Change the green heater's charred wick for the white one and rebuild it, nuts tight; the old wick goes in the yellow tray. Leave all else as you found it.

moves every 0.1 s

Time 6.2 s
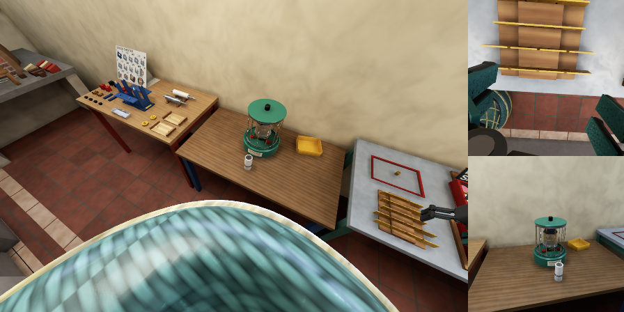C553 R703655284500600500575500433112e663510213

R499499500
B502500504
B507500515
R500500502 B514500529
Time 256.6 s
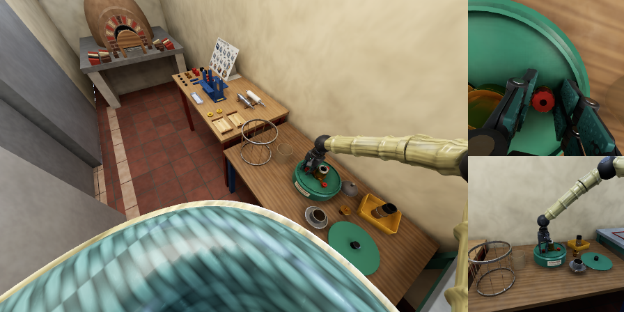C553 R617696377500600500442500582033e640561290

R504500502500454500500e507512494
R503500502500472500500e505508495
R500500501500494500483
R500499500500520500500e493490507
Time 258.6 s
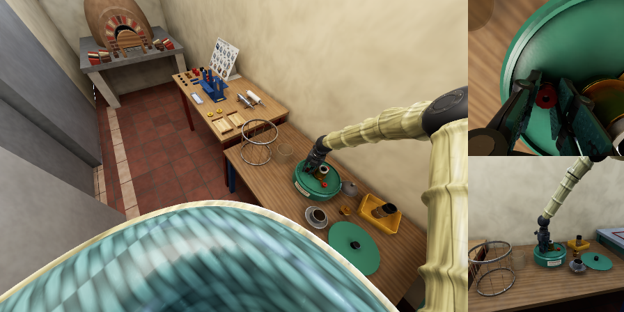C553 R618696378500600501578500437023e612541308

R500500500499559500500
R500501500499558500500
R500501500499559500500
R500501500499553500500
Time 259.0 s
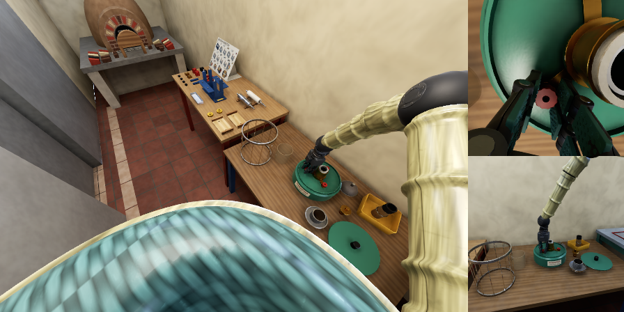C553 R618696378500600501499501400023e600539313

R500501500499531500500
R500500500499510500500
hold
hold
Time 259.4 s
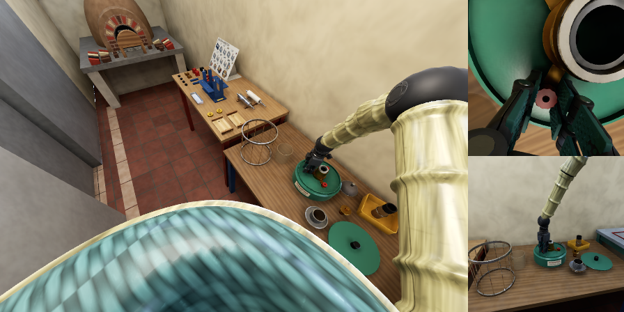C553 R618696378500600501471501404023e596539315

R496500499499475500510
R494500499499450500500e522502491
R496500498500441500500e528503488
R501500498500440500500e530504486
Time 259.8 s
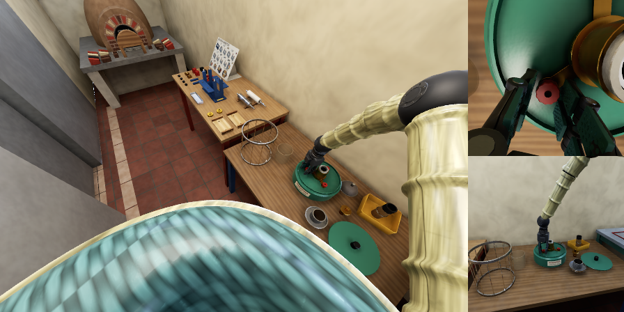C553 R617696377500600500531500405033e603539312

R503500500500441500500
R504500503500441500500
R503500505500442500500
R501500505500442500500
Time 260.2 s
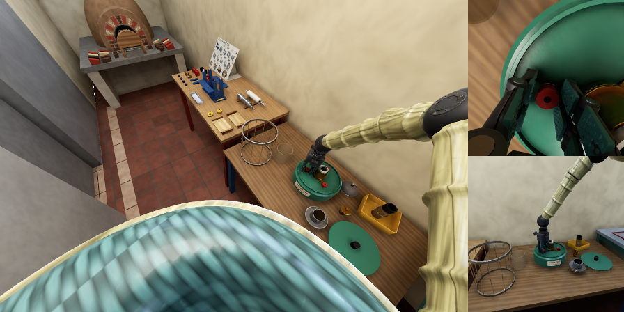C553 R618696378500600500593500464033e615543306

R499499504500441501500e527514485
R497500502500441501500e527515484
R500500498500442500500
R501500495500446500500
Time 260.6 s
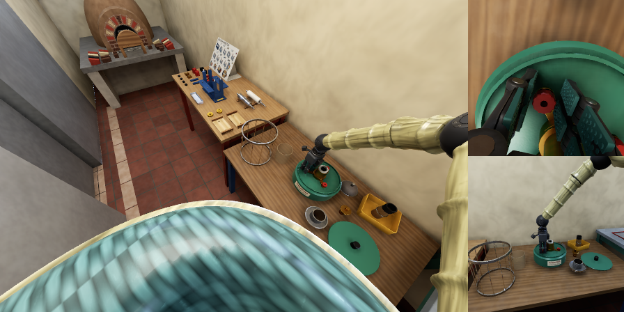C553 R618696379500600500586500550033e626549300

R501499496501466500500
R500500498501490500482
R500500500500519500500e497498502
R499500501500543500500
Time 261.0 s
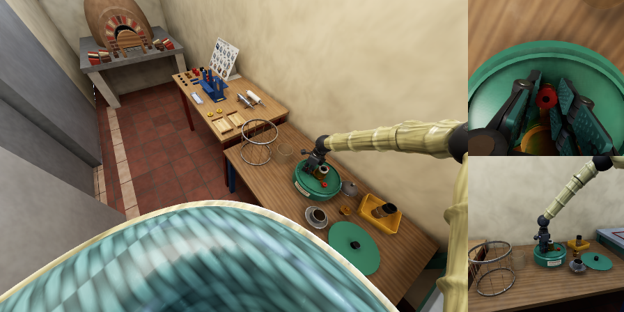C553 R618696378500600500576500565023e629550299

R499500500500553500500
R499500500500555500500
R499500500499555500500
R500500500499555500500e478490512
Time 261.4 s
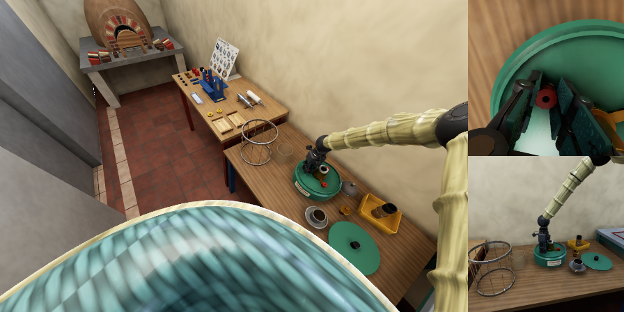C553 R618696378500600500599500489022e619544304

R499500500499555500500
R499500500499554500500
R499500500500550500500
R499500500500545500500
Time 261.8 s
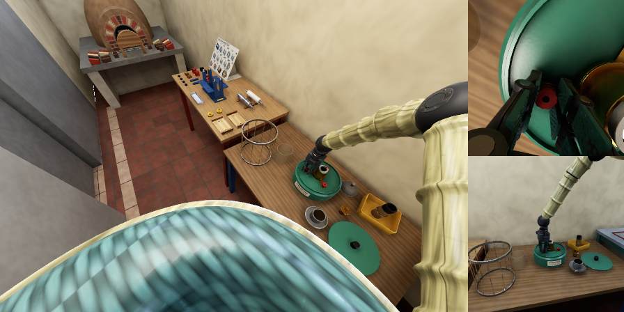C553 R618697378500600500561500421022e609541309

R499500500499540500500e483497508
R500500500499537500500
R500500500500532500500
R500500500500527499500
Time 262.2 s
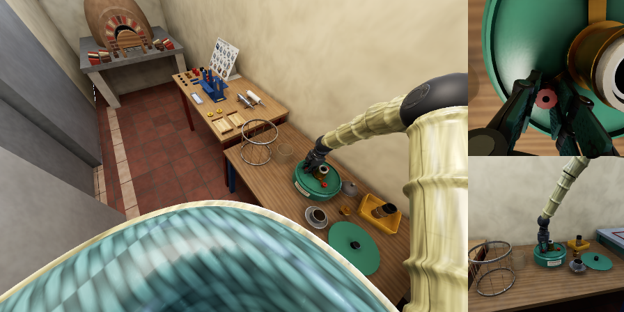C553 R618697378499600500511500401023e602540312

R499500500500518499500
hold
hold
R500500500500518500500
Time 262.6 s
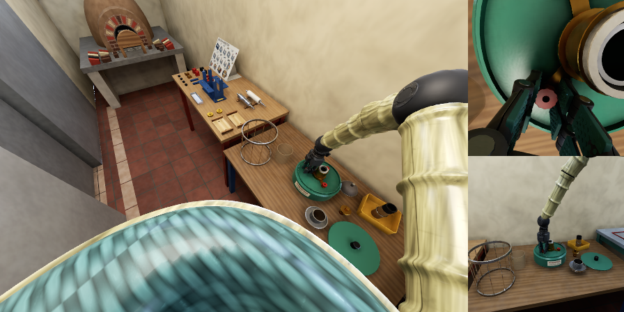C553 R618697378500600500497500400023e599539314

R500500500500532500500e496501502
R500500500500524500500
hold
hold
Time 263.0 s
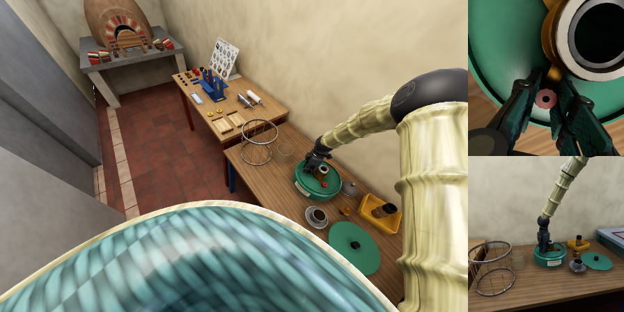C553 R618696378500600500469500405023e598539314

R500500500500503500510
R500500500500503500508
hold
hold
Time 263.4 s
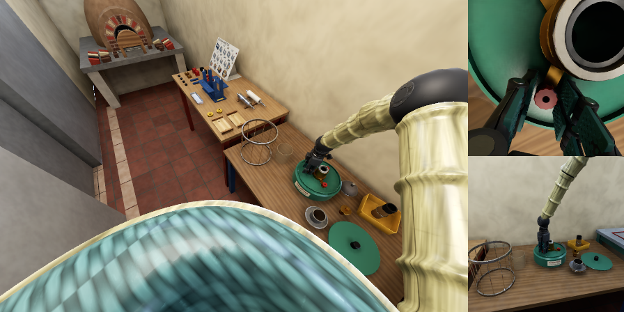C553 R618696378500600500467500406031e598539314

R499498500
R499491500
R500481500
R501473500
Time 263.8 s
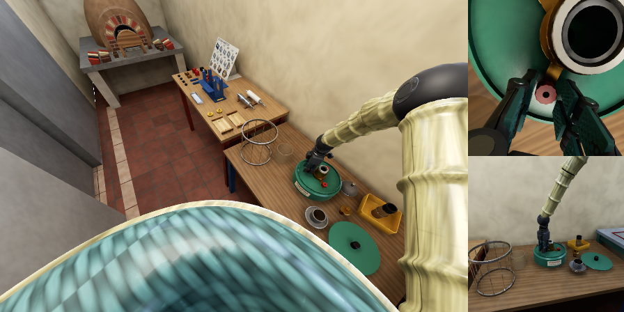C553 R618692378500600500467500406031e597535313

R500468500
R500467499
R500466498499500500503e502473489
R500463493499496500500e504468485
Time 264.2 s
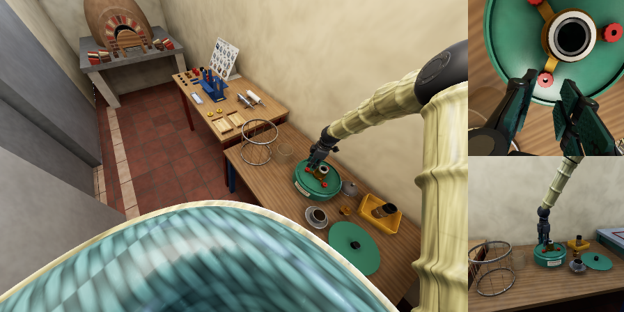C553 R618678377500600500467500406033e597524310

R501463484500490501510e505465482
R500480470500482501500e512472481
R500500458500476500508e520482481
R501514453500473500500
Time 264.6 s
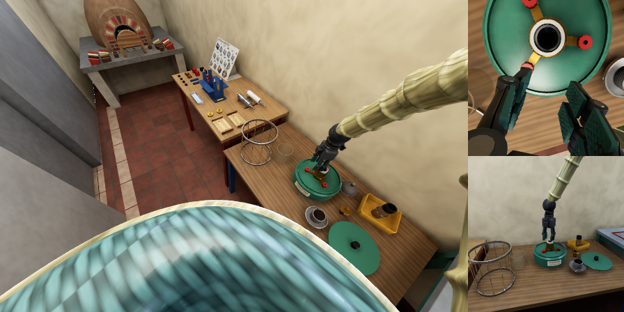C553 R618669366500600501491501400052e602511302

R500519453499473501509
R499521454499474500500
R500521455499474500508
R499521454499473500500
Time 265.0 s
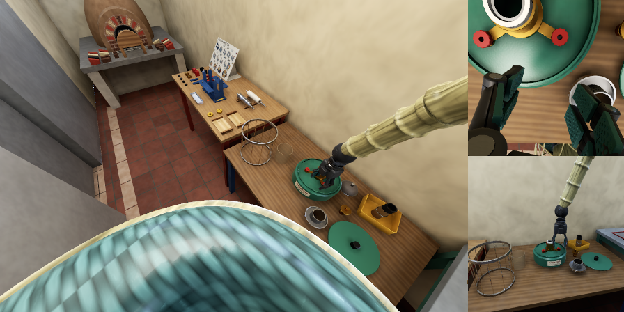C553 R618678345500600500531500405070e610511297

R501521454500473500508
R500520454500474500500
R500520455499474500507
R500519458499476500500
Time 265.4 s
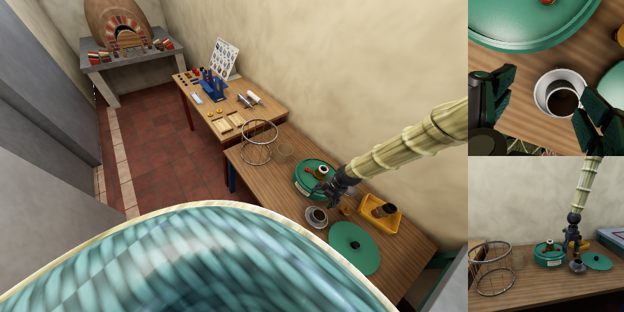C553 R618688325500600500567500426086e614514296

R499517464500479500500
R499512472500484500503
R500508481499489500500
R500504491499495500500
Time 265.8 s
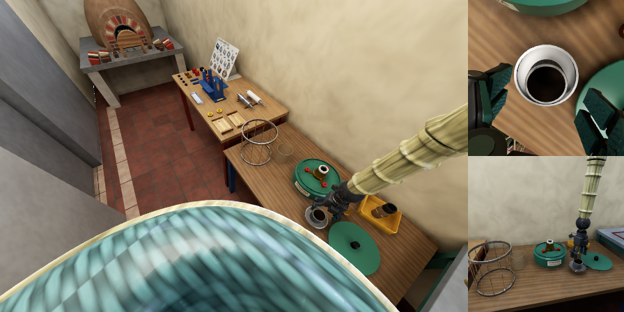C553 R618693312500600500584500445088e614517297

R500501497
R500500500500500500500
hold
R500501500500500500495
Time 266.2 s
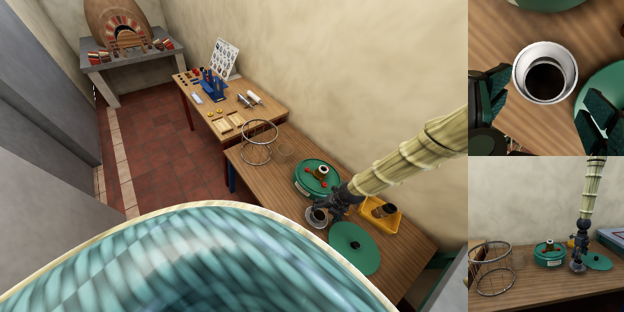C553 R618694312500600500584500446088e614517297

R499507501
R499514501
R499521501
R499525502
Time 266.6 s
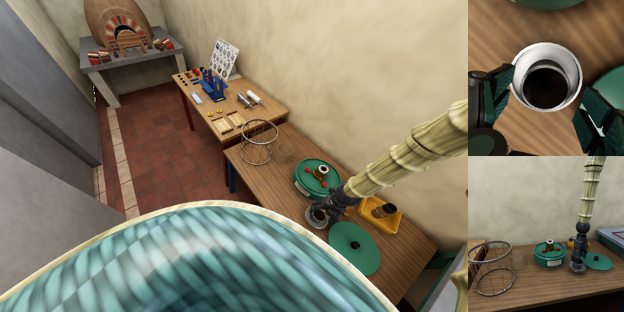C553 R618701312500600500584500446083e614523300

R499525501
R500522500
R499517499
R499512500
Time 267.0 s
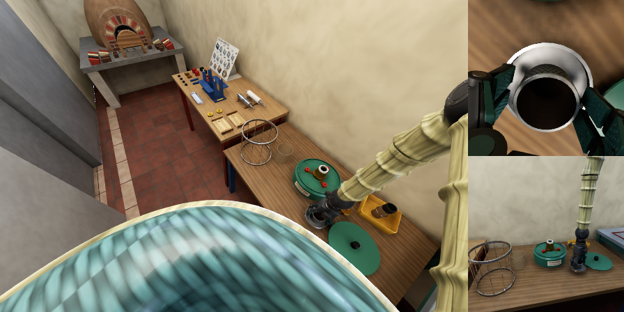C553 R617710312500600500584500446083e613532305

R500506501
hold
hold
R500499499500500500471
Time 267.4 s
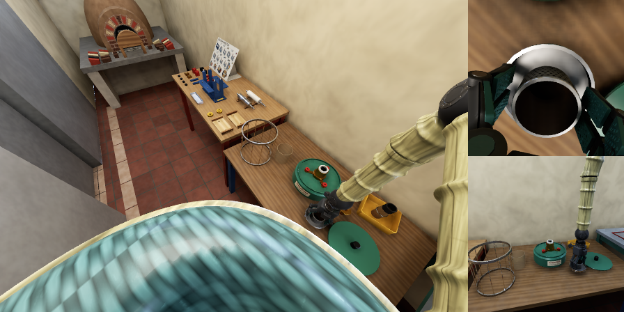C553 R618711312500600500584500446083e612534305

hold
hold
hold
hold
hold
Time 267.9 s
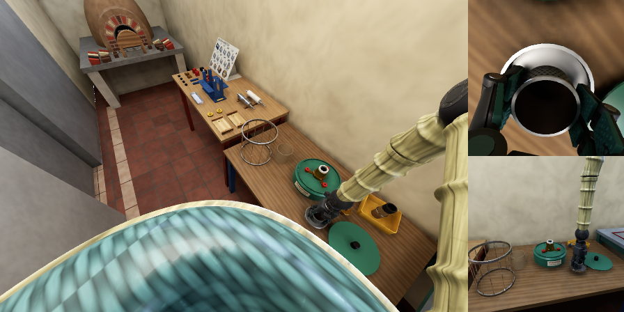C553 R618711312500600500584500446064e612534305

R500491500
R500480500
R500468502
R501458505
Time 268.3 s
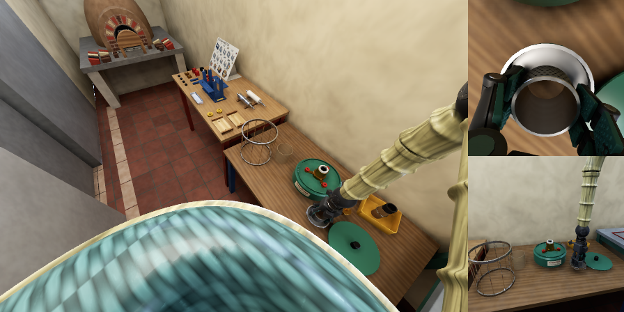C553 R618703312500600500584500446064e613526302

R503454510e511459474
R504454515500500500500e516462469
R506456521
R508460527
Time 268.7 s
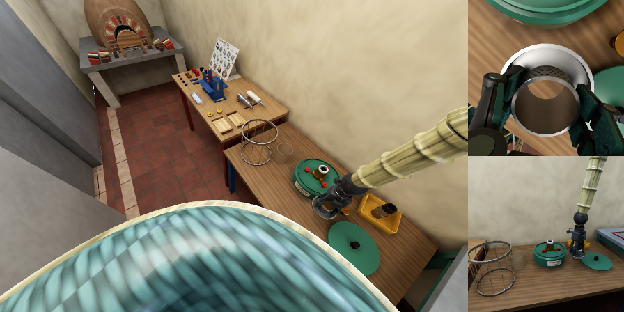C553 R619683319500600500584500446064e618509290

R510464534
R511470538
R512475542
R512480544e512506494
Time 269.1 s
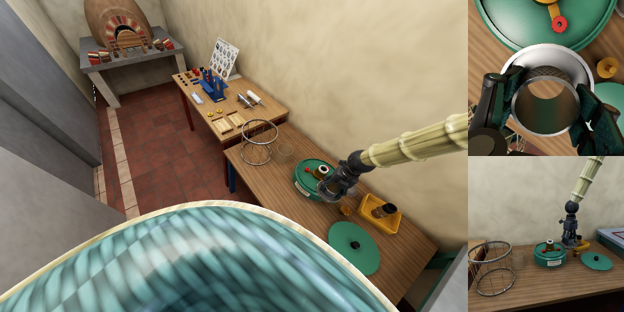C553 R624670335500600500584500446064e625505282

R512482546e510510498
R512484546e507512502
R512485545e504513505
R512485545e502514508
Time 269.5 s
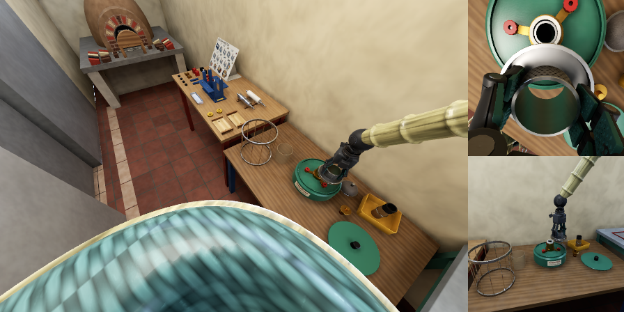C553 R630662355500600499584500446064e628510282

R510493541e501518511
R509500535
R505509521
R502513509
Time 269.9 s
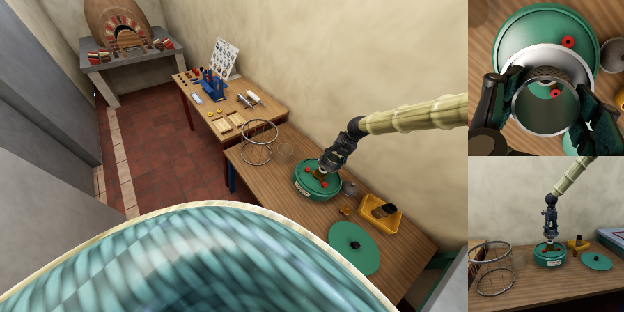C553 R634662369500600499584500446064e628518287

R500510501
hold
hold
hold
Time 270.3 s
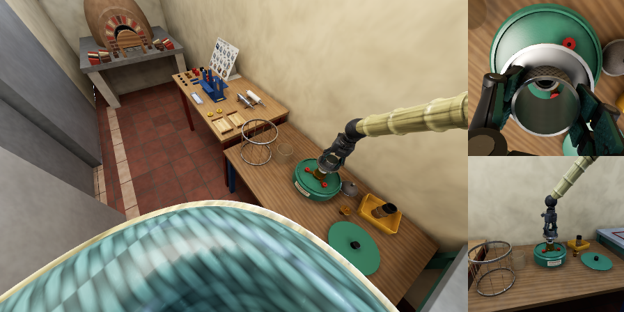C553 R634665370500600500584500446064e628520288

hold
R500507500
R499514499
R499515499
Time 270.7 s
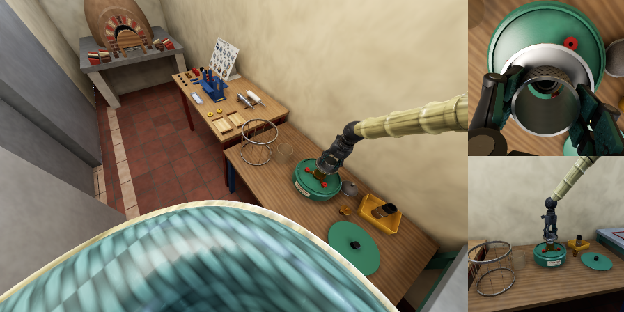C553 R634669370500600500584500446064e628522289

R500511500
R500509500
R499508499
hold
